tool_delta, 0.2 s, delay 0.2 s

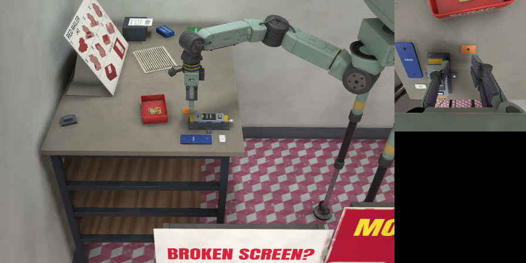R -7 966 1329, 1 100 -1, 0 1 100, 47. Base. Camera 1034, 1 64 76, 100 -1 0

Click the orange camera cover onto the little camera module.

R523521532499501500500 B500500500
